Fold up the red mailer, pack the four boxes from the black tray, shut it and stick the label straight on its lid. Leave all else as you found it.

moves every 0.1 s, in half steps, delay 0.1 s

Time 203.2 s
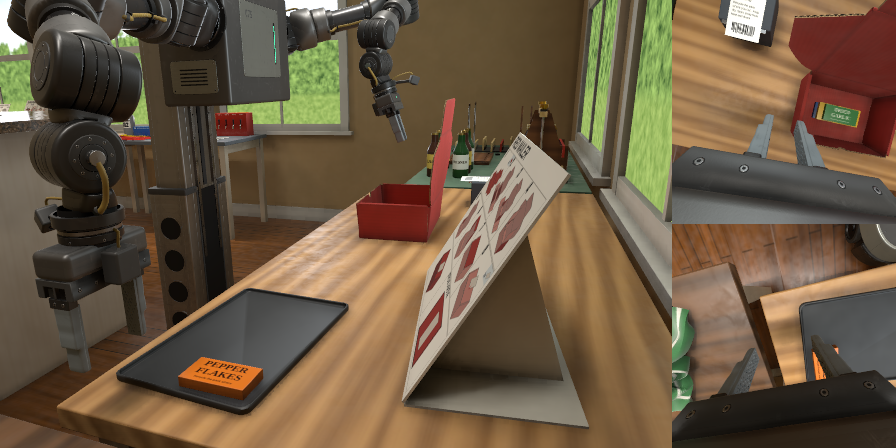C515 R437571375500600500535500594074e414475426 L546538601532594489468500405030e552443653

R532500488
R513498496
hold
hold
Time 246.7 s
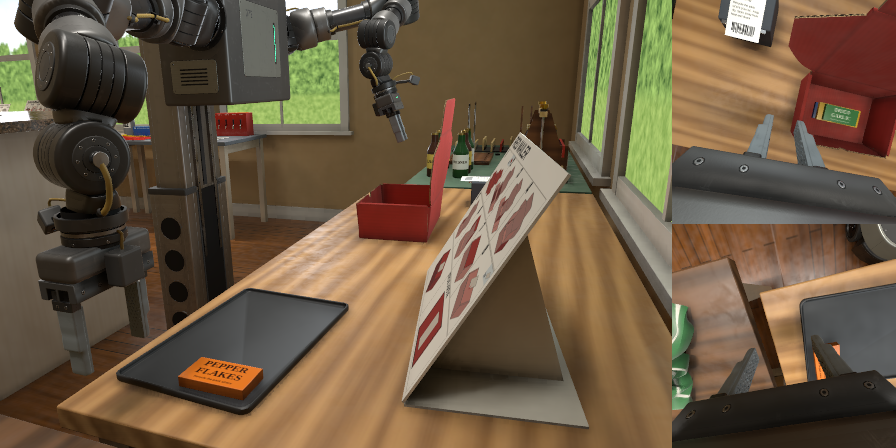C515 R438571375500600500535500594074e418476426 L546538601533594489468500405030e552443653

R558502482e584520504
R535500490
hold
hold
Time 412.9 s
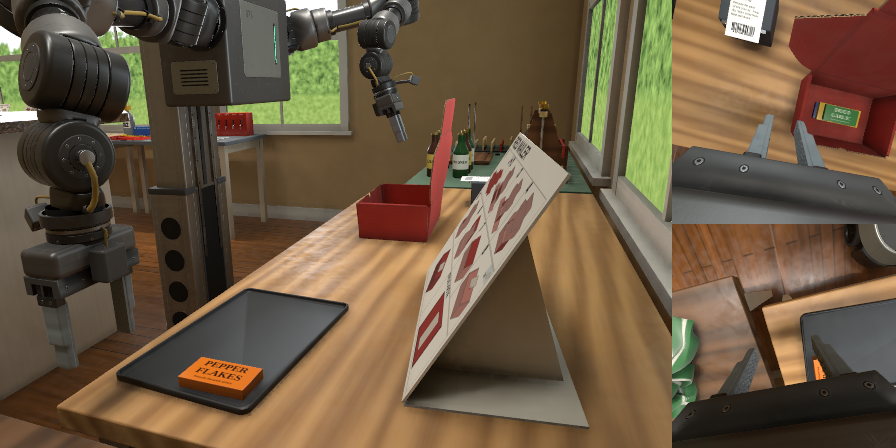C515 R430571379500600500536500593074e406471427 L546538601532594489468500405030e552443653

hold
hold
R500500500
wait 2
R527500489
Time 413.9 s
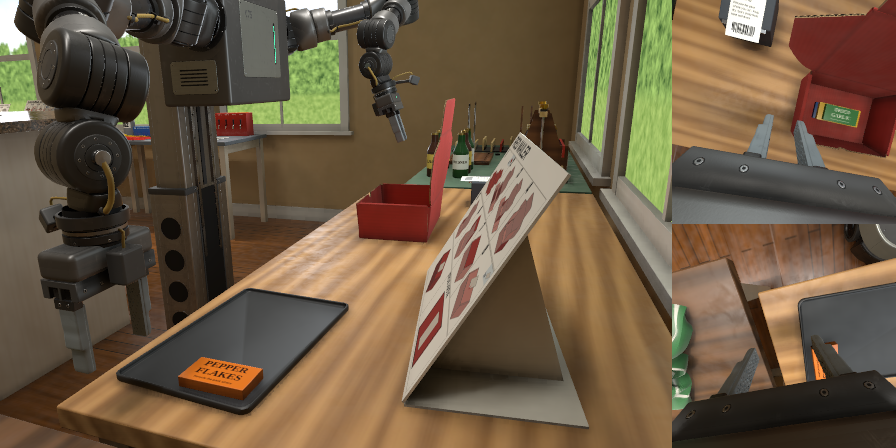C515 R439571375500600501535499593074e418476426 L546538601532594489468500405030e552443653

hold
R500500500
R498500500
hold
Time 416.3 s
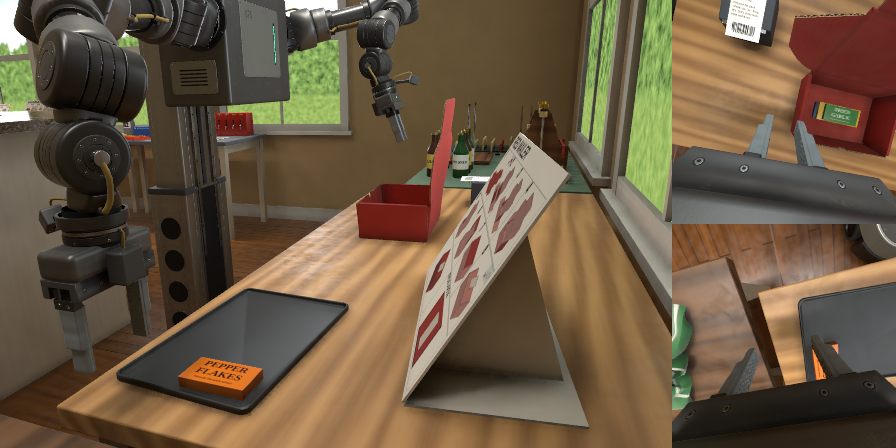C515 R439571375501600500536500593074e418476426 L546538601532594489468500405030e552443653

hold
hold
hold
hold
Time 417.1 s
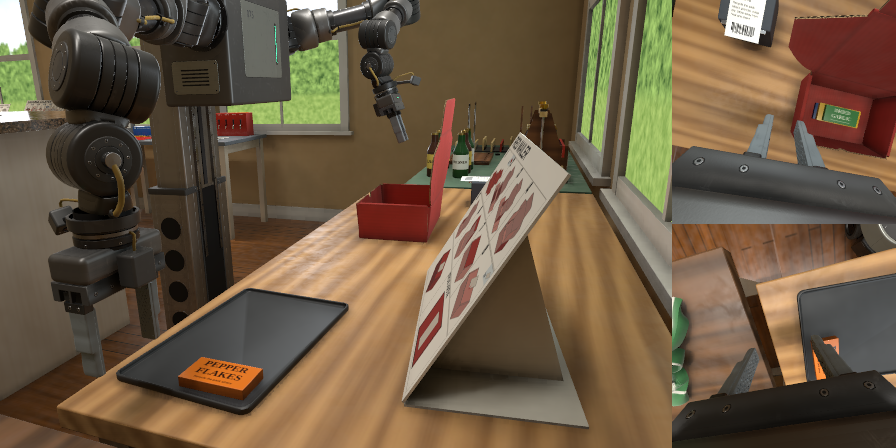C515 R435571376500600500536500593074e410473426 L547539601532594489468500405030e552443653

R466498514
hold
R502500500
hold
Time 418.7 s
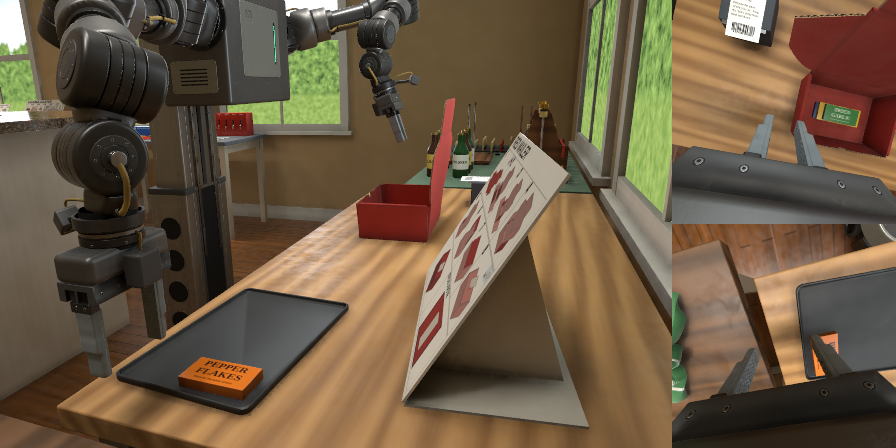C515 R441571374500600500536500593074e419476426 L546538601532594489468500405030e552443653

R443500522
R430498527
R437498523
R462498515
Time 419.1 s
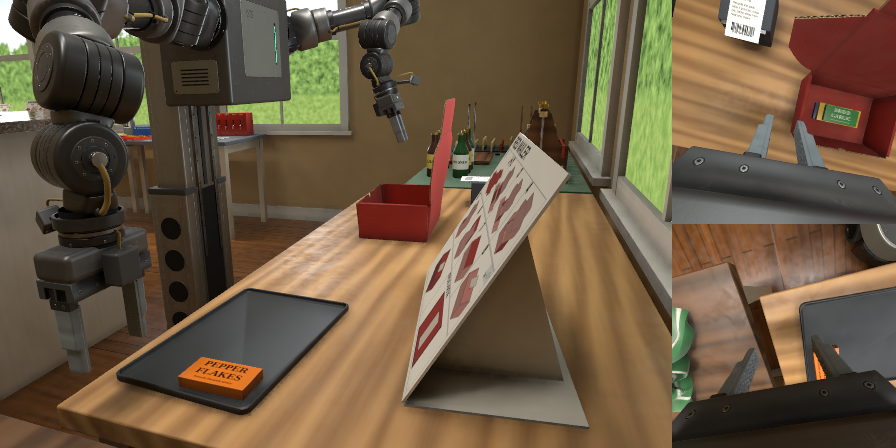C515 R431571378500600500536500593074e405471427 L546538601532594489468500405030e552443653

hold
hold
hold
hold
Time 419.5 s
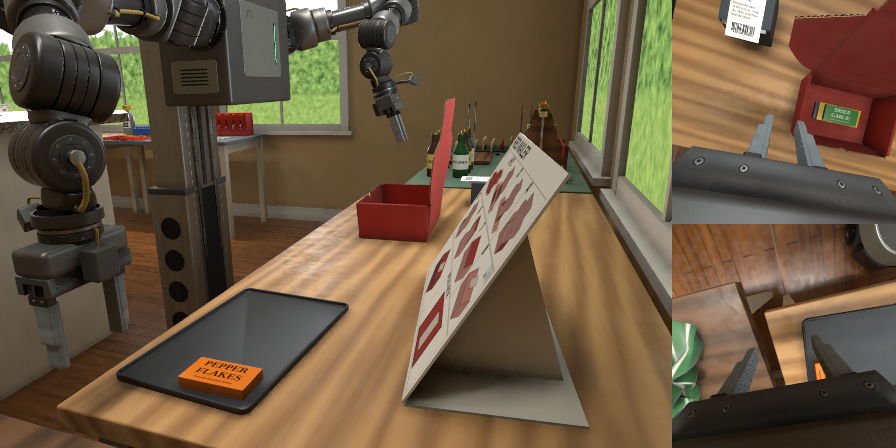C515 R428571379500600500536500593074e403470427 L547539601532594489468500405030e552443653

hold
hold
R498500500
hold
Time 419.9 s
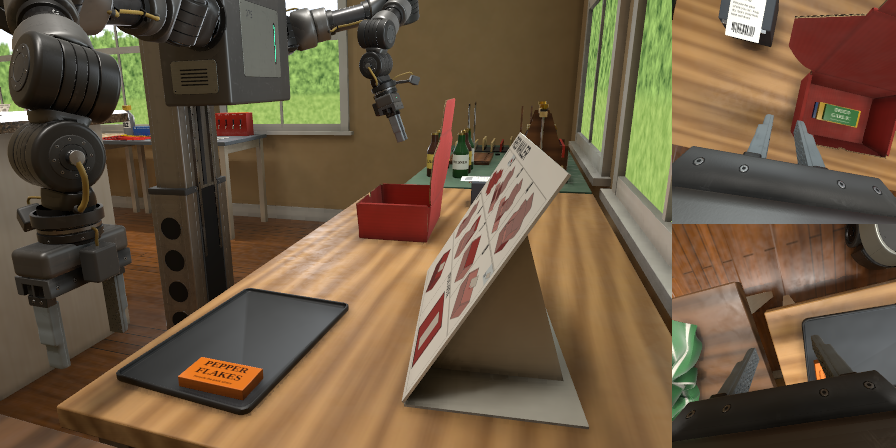C515 R428571379500600500536500593074e403470427 L546538601532594489468500405030e552443653

hold
hold
R527498489
R551498481
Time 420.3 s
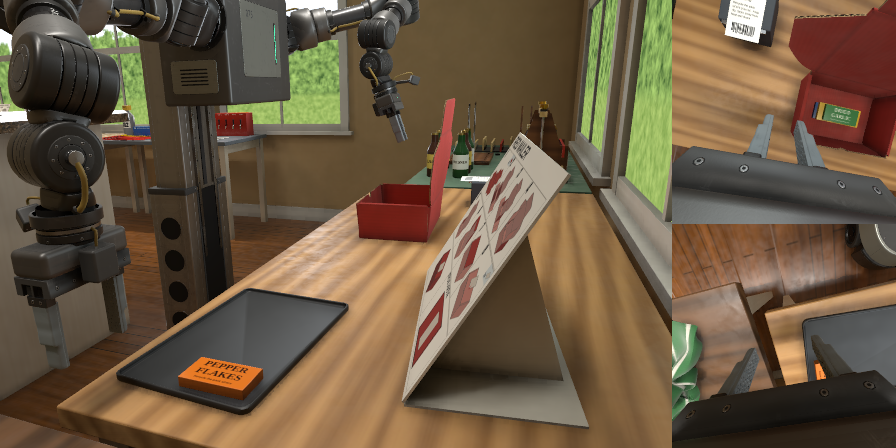C515 R428571378500600500536500593074e405471427 L546538601533594489468500405030e552443653

R567500476
R555500480
R534500488
hold
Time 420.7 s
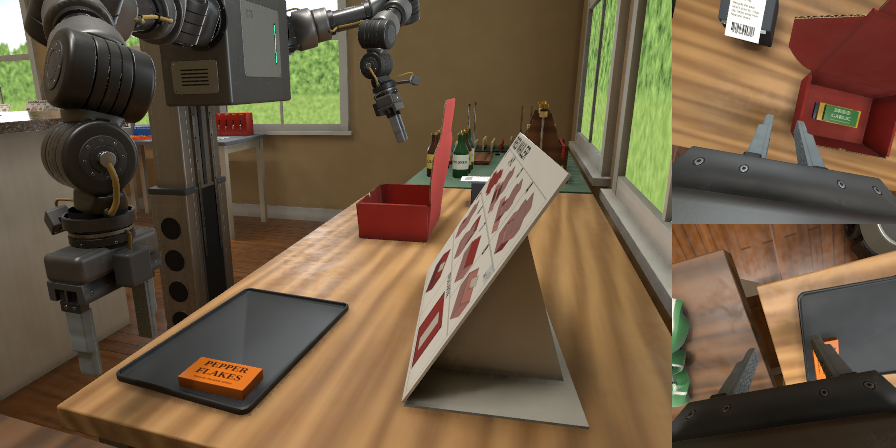C515 R439571374500600500536499593074e417475426 L547539601532594489468500405030e552443653

R500498500
hold
hold
hold
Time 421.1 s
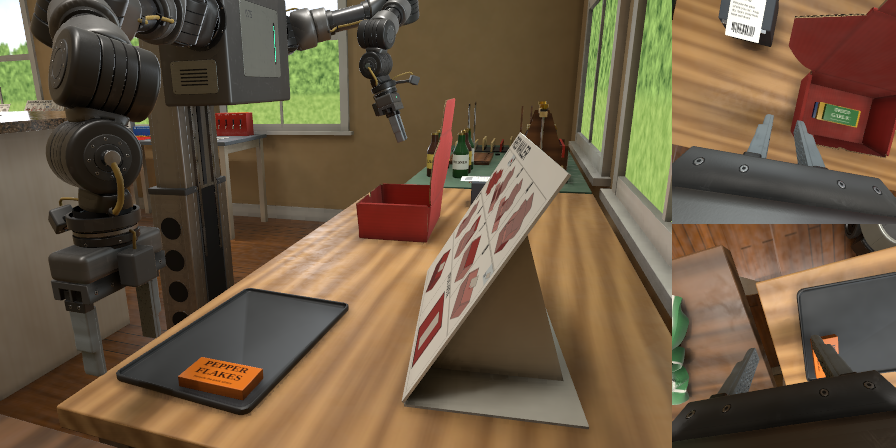C515 R439571374500600500536500593074e417475426 L546538601533594489468500405030e552443653

hold
R500502500
hold
R502500500
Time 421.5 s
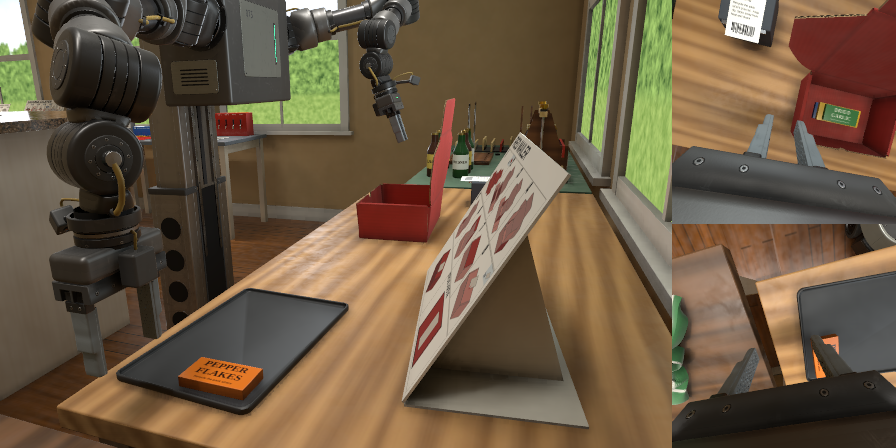C515 R439571374500600500536500593074e417476426 L546538601532594489468500405030e552443653

hold
hold
hold
R527500491500502500500
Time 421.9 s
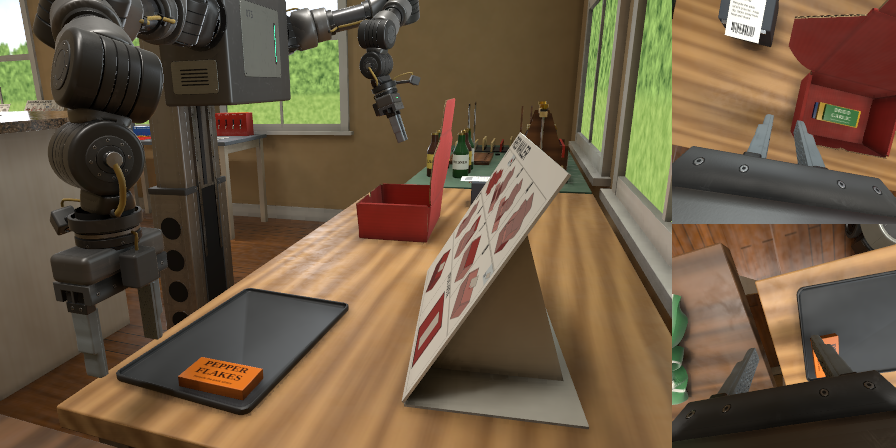C515 R440571374500600500536500593074e418476426 L546538601532594489468500405030e552443653

R551502481
R565504478e622536511
R559502479e622536521
R538496487e583526520
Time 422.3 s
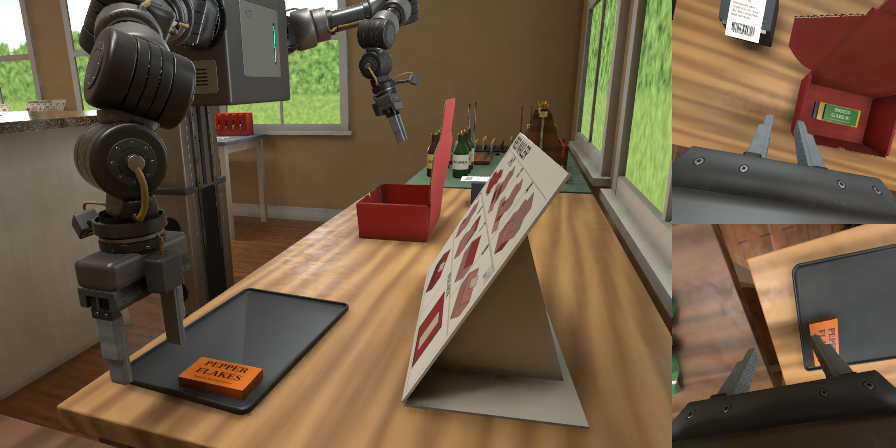C515 R450572371500600501536499593074e438482428 L547539601532594489468500405030e552443653

R515494493e536512510
hold
hold
hold
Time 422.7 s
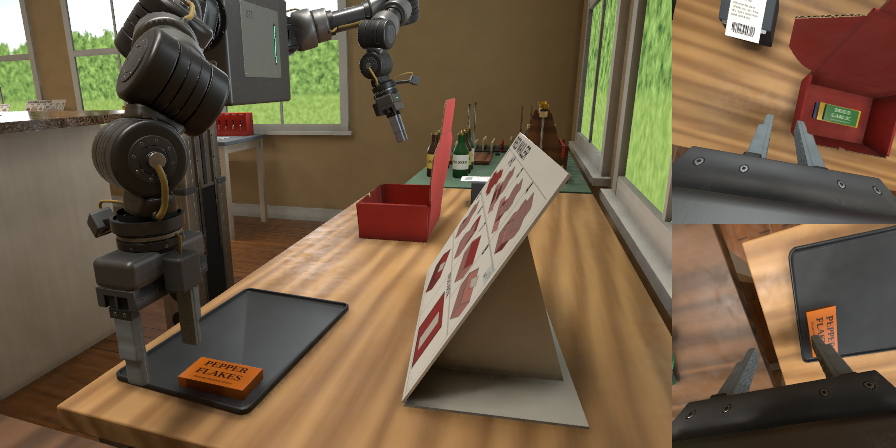C515 R452571370500600500536500593074e442483430 L546538601533594489468500405030e552443653

hold
R473504511e439484486
R449502519e386468477
R432494520
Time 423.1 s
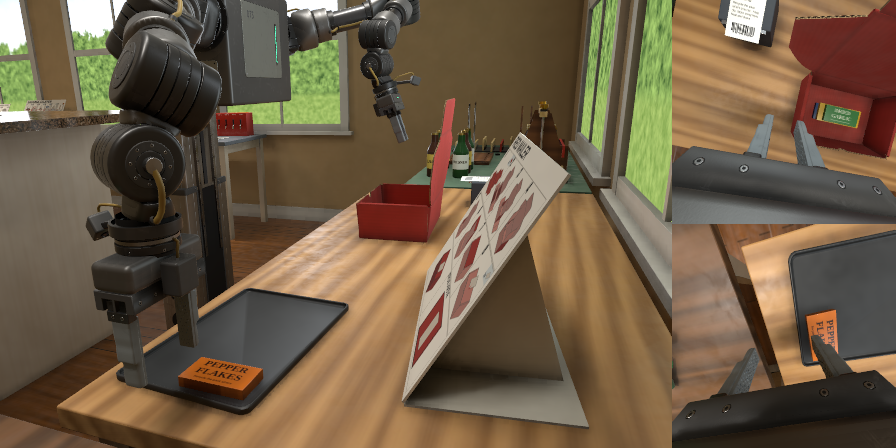C515 R448572371500600500537500593074e432481427 L547539601532594489468500405030e552443653

R433494524500498498500
R445496522
R472498513
R493500505
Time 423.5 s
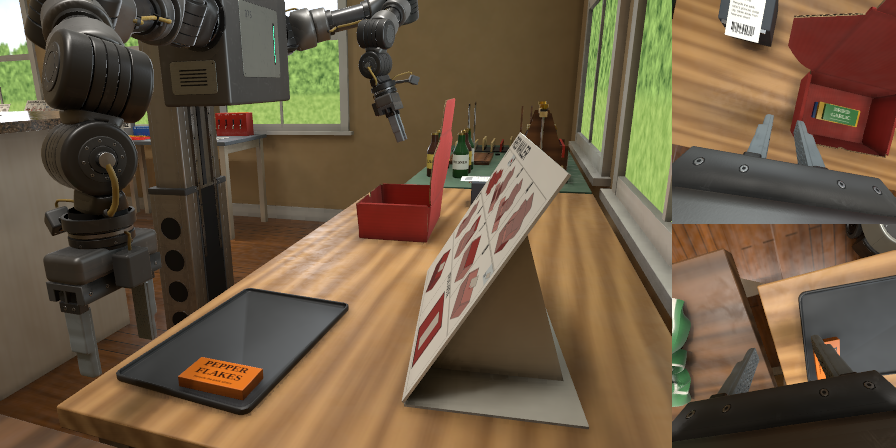C515 R437571375500600500536500593074e414475426 L546538601533594489468500405030e552443653

hold
hold
hold
hold
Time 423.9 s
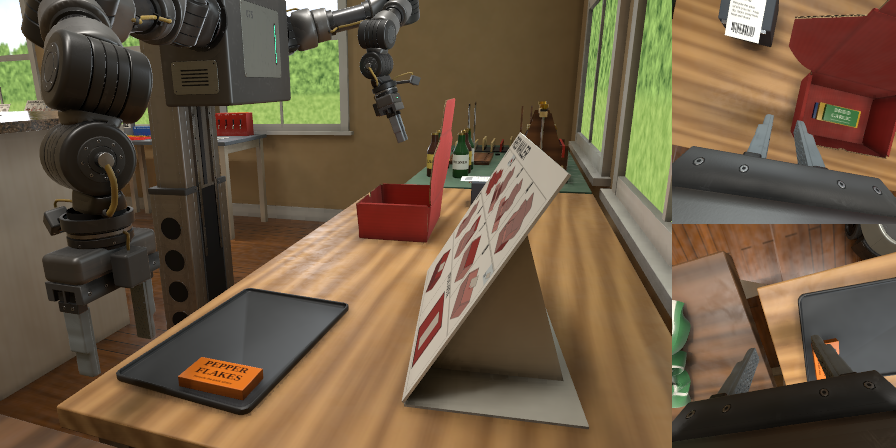C515 R437571375501600500536500593074e414475426 L546538601532594489468500405030e552443653

hold
R498498502
hold
hold
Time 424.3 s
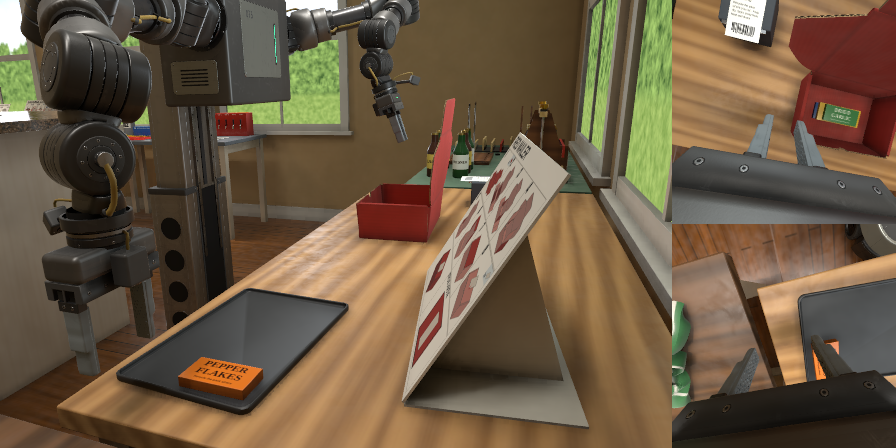C515 R437571375500600500536500593074e413475426 L546539601532594489468500405030e552443653

R500500500
hold
R502500500
R521500492
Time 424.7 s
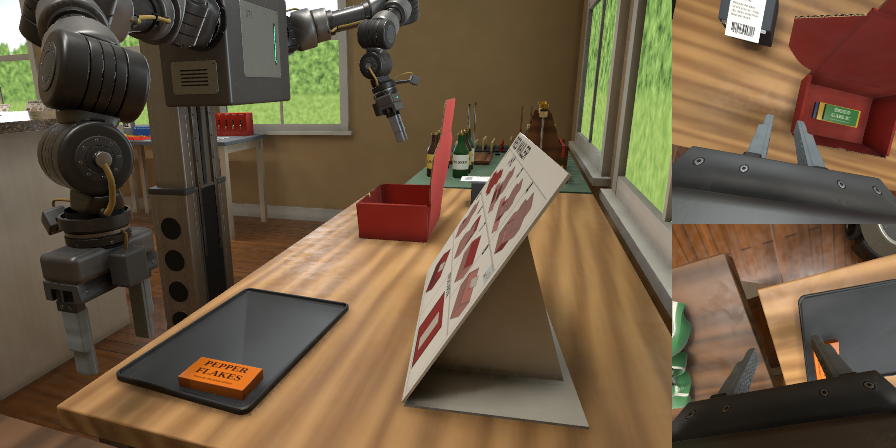C515 R437571375501600500536500593074e413475426 L546538601532594489468500405030e552443653

R546500484
R561500477
R559500479500500502500
R540500487
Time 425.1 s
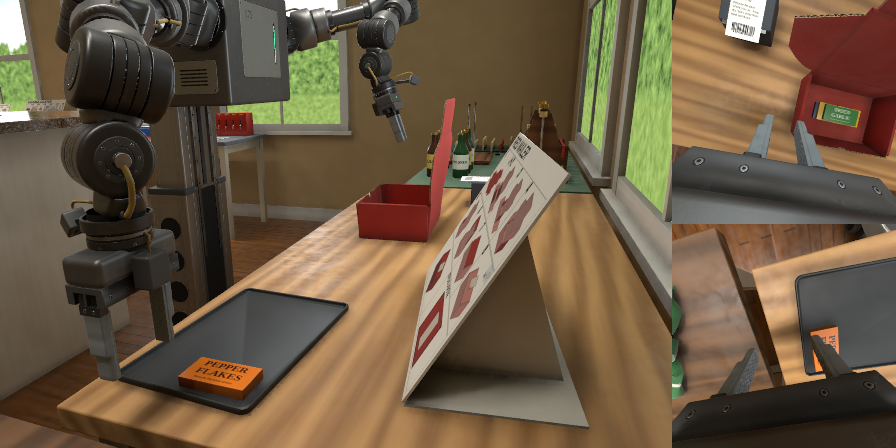C515 R446571372501600500536499593074e430480427 L546538601532594489468500405030e552443653

R519498495
hold
hold
hold
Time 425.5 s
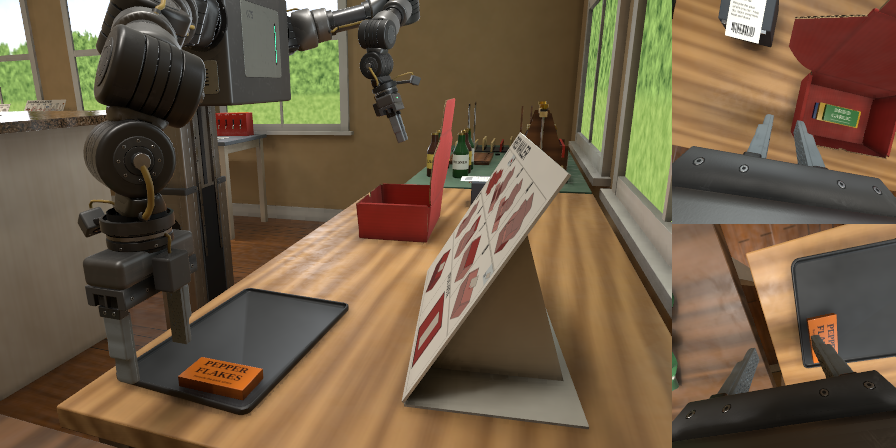C515 R449571371500600500536500593074e436482428 L546538601533594489468500405030e552443653

R466504512
R433502524
R415492525
R428492527
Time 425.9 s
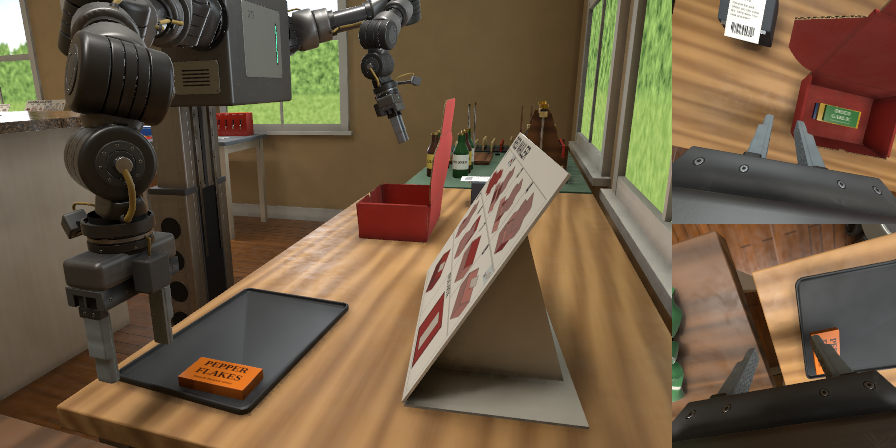C515 R439572374500600500536500593074e417478426 L547539601532594489468500405030e552443653

R454496518
hold
hold
hold
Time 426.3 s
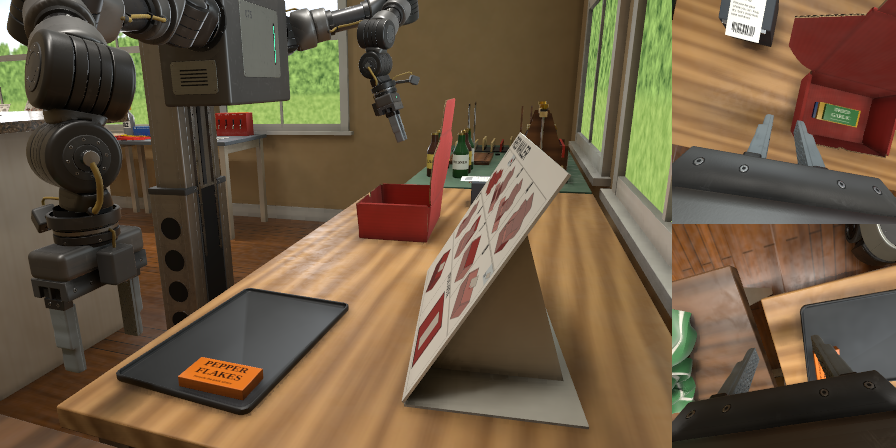C515 R434571377500600500536500593074e409475426 L547539601532594489468500405030e552443653

hold
hold
hold
R500500500
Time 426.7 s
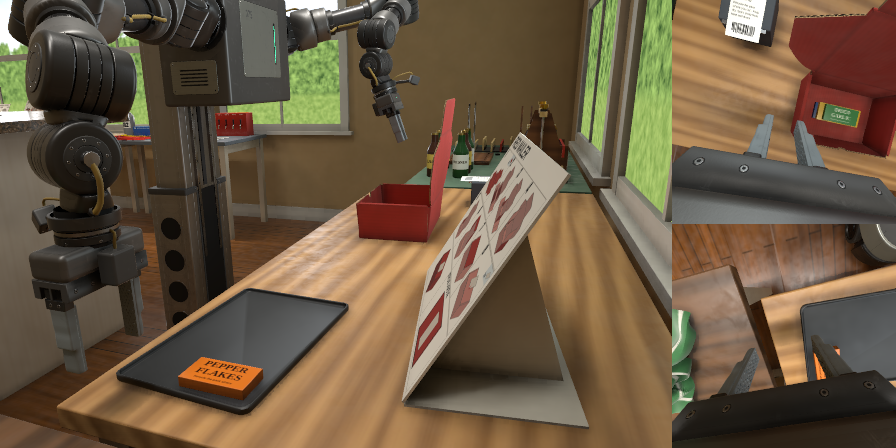C515 R433571377500600500536500593074e410475426 L546538601533594489468500405030e552443653

R500500500
R498500500
hold
hold
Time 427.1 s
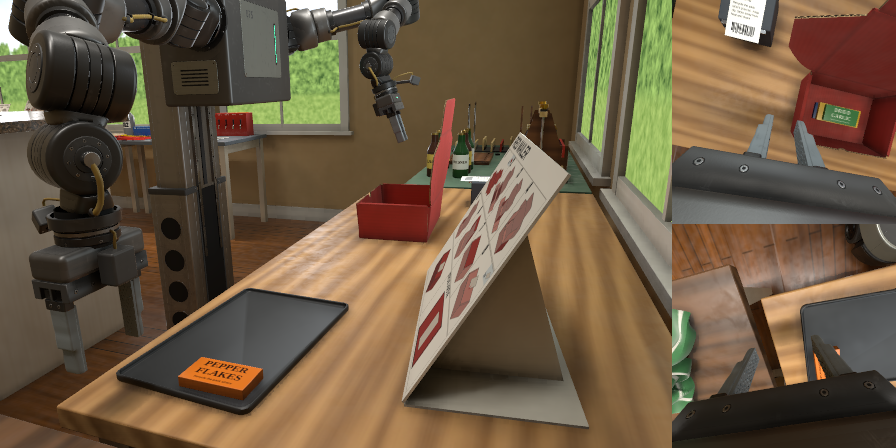C515 R433571376500600500536500593074e409475426 L546538601532594489468500405030e552443653

hold
R527498491
R552500483
R565500478e587524499
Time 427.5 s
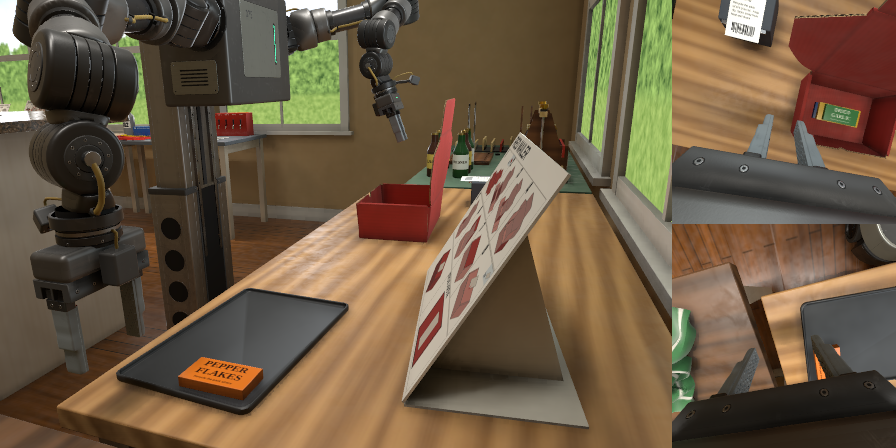C515 R437571375500600500536500593074e415477426 L546538601533594489468500405030e552443653

R555500480
R534498488
R513498496
R500498500
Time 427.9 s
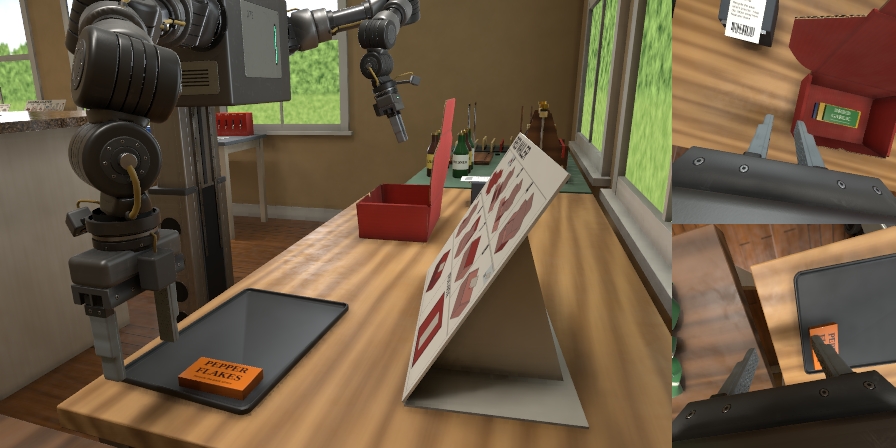C515 R445571372500600500536500593074e427480427 L547539601532594489468500405030e552443653

hold
hold
R468502512
R437502523
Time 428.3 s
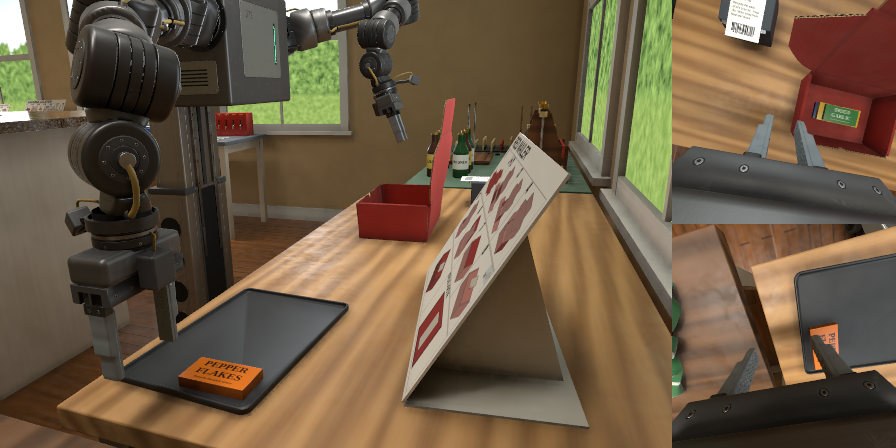C515 R444571373500600500535500593074e424479426 L547539601532594489468500405030e552443653

R420498528
R433496526
R460498515
R487500506
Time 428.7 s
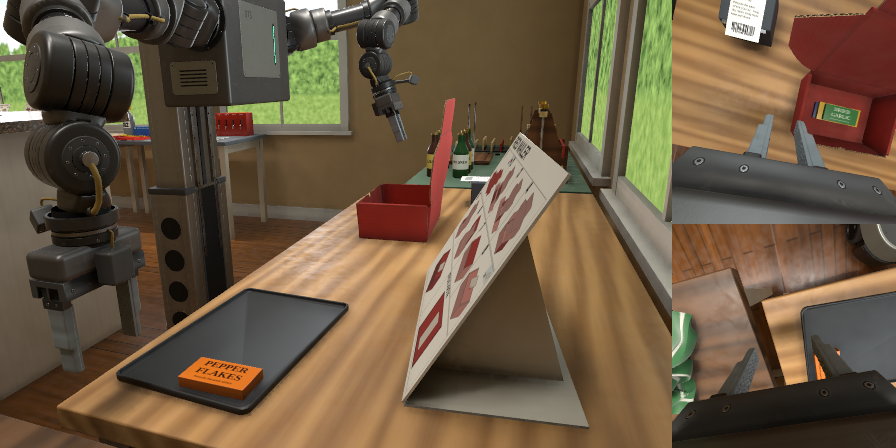C515 R430571377500600500536500593074e407473427 L546538601533594489468500405030e552443653

hold
hold
hold
R525498492
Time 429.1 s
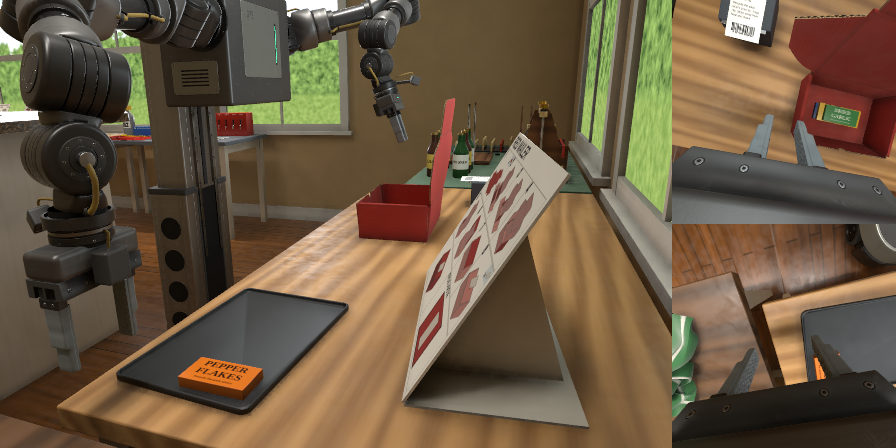C515 R431571378500600500536500593074e407473427 L546538601532594489468500405030e552443653

R552498483
R566500480
R556500482
R534498488
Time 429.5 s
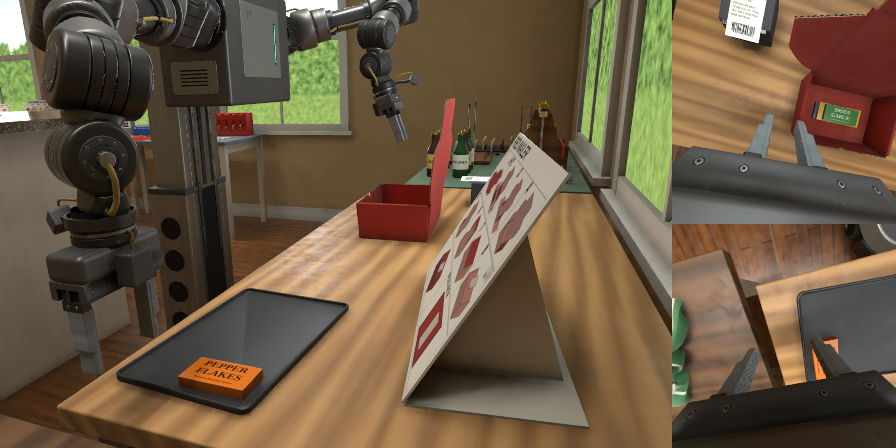C515 R440571375500600500536500593074e415477426 L546539601532594489468500405030e552443653

R511498496
hold
hold
hold
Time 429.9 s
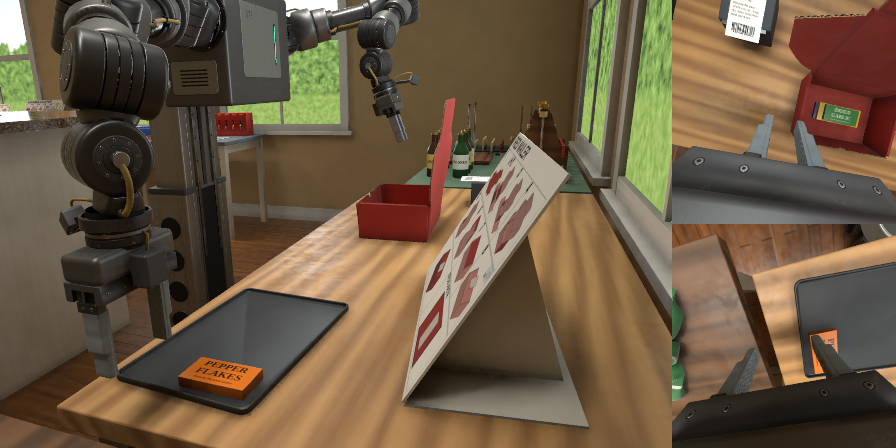C515 R442571374500600500536500593074e422479426 L546538601533594489468500405030e552443653

hold
hold
R502500500
R504500499
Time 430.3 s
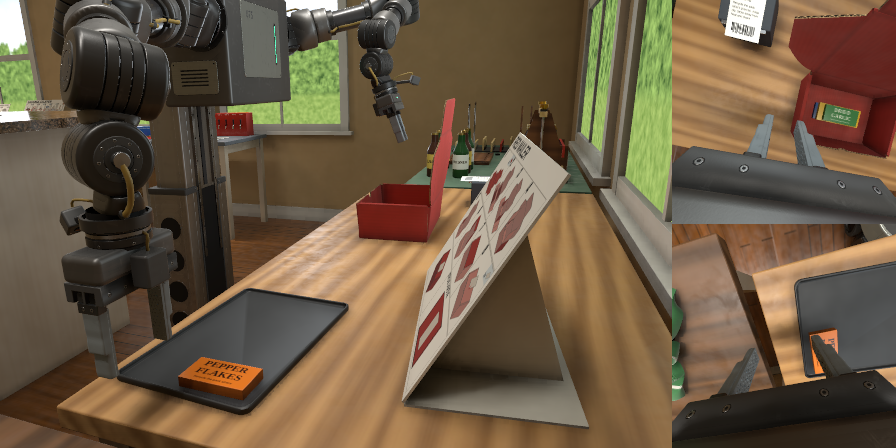C515 R443571373500600500536500593074e422479426 L546538601532594489468500405030e552443653

hold
hold
hold
hold
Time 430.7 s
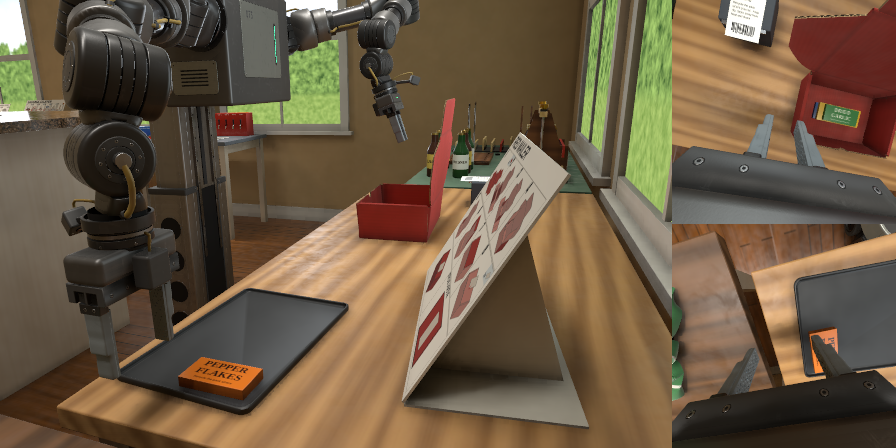C515 R443571373500600500536500593074e423479426 L546538601532594489468500405030e552443653

R470498511
R441498523
R425496525
R437498523
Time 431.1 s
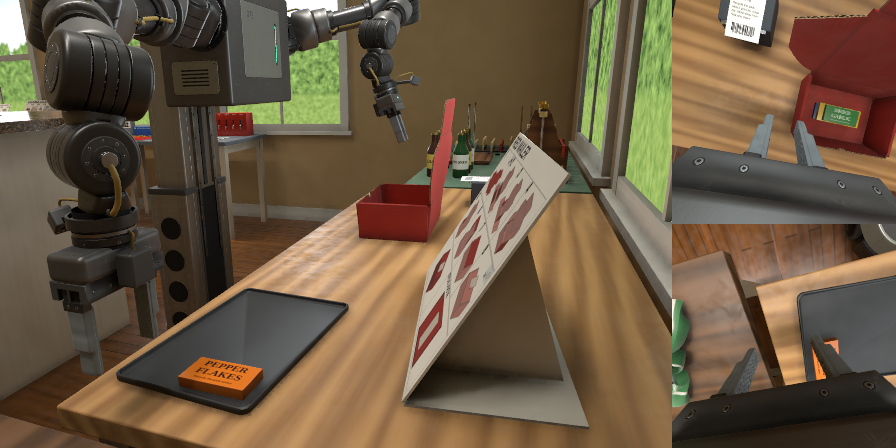C515 R435571376500600500536500593074e410475426 L546538601532594489468500405030e552443653

R462498515
hold
hold
hold
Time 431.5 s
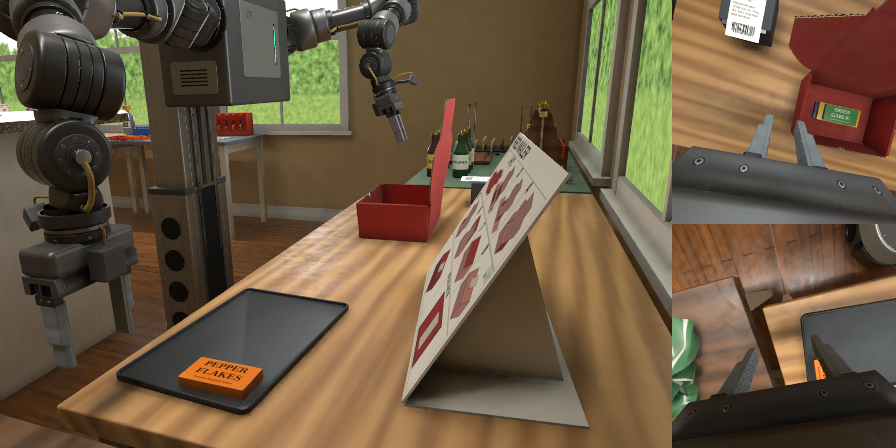C515 R430571378500600500536500593074e405472427 L546539601532594489468500405030e552443653

hold
hold
hold
R498498502
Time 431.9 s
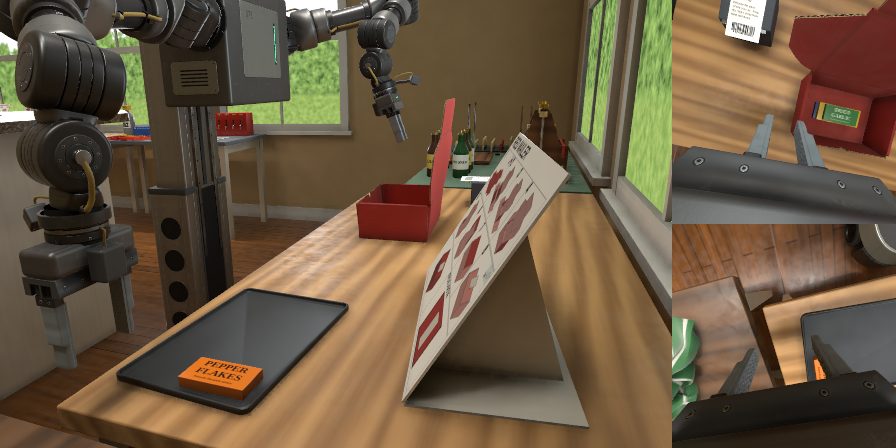C515 R430571378500600500536500593074e405472427 L546538601533594489468500405030e552443653

hold
hold
R498500500
hold
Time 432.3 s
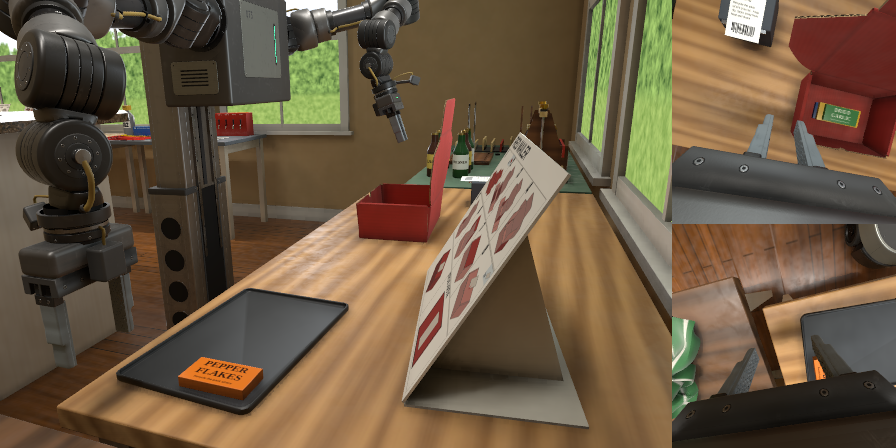C515 R429571378500600500536500593074e405472427 L546538601532594489468500405030e552443653

hold
R527500489
R553502479
R567502476
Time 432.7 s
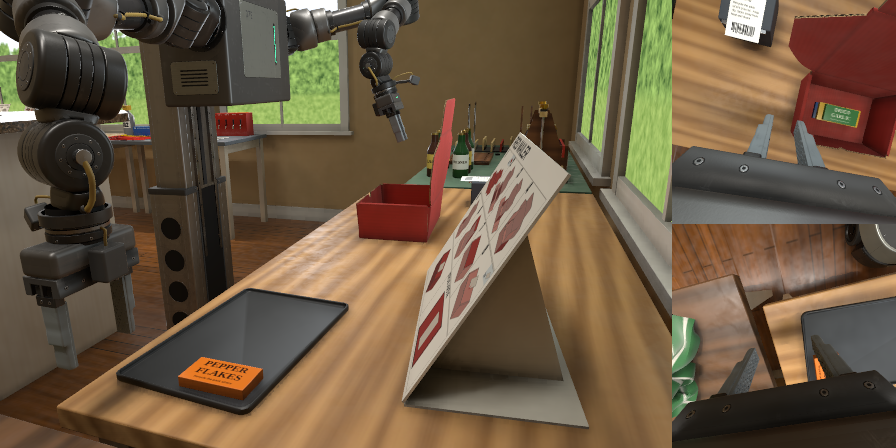C515 R434571377500600500536500593074e410475426 L546538602533594489468500405030e552443653

R555502480
R532500488
hold
R500498498
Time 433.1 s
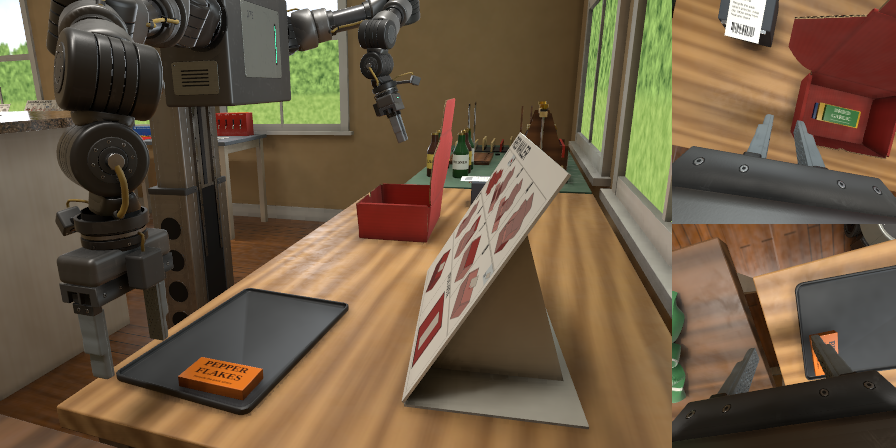C515 R441571374500600500536500593074e420479426 L547539601532594489468500405030e552443653

hold
hold
hold
hold
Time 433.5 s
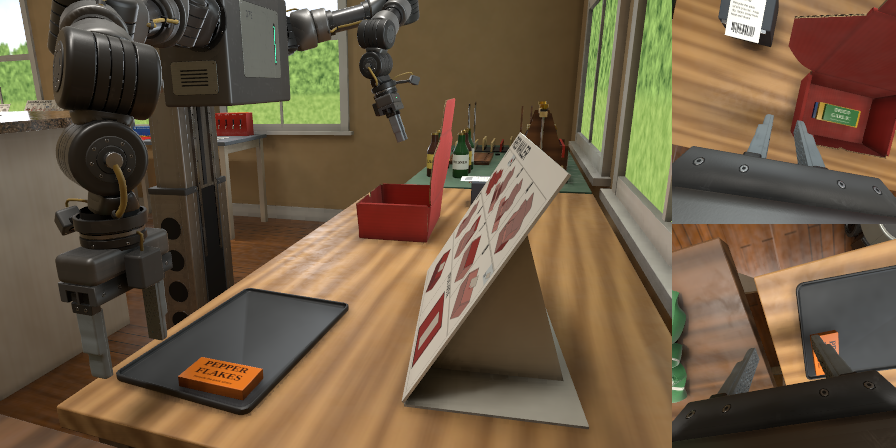C515 R441571374500600500536500593074e421479426 L546538601532594489468500405030e552443653

hold
hold
R500500502
hold
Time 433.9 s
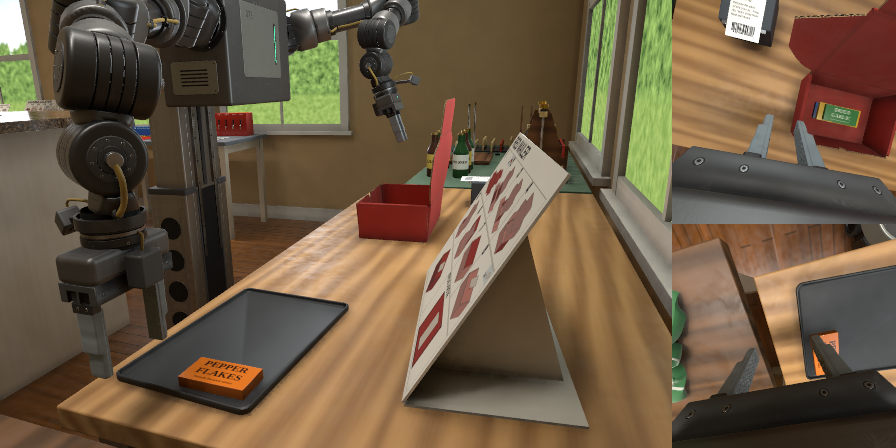C515 R441571374500600500536500593074e421479426 L546538601532594489468500405030e552443653

hold
hold
R473500509
R449500519
R435496524
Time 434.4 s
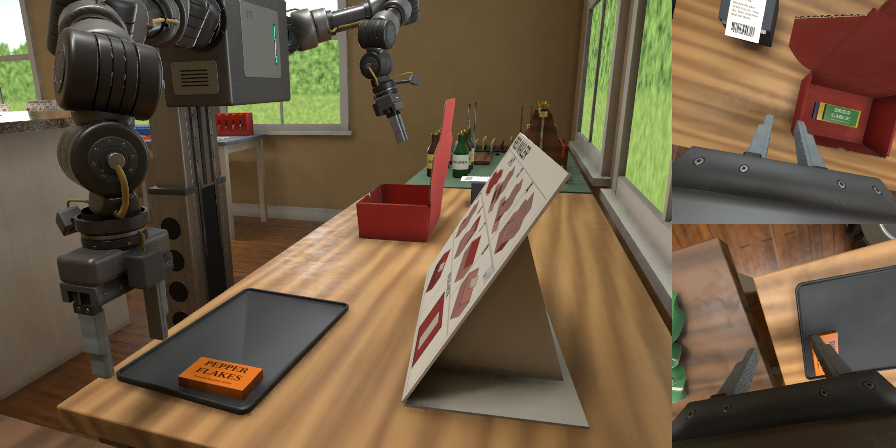C515 R439571375500600500536500593074e414477426 L547539601532594489468500405030e552443653

R445496522
R468498514
hold
R500500502
